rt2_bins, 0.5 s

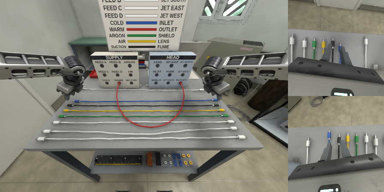R 517 -386 77, 12 -56 -82, -98 -21 0, 28. L 517 395 78, 11 56 -82, 98 -18 1, 29. Base. Head 0 40. Camera 125 0 405, 76 0 -64, 0 -100 0

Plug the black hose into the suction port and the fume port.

0 125 112 102 128 128 90 190 125 144 103 129 128 160 189 128 128 128 128 128
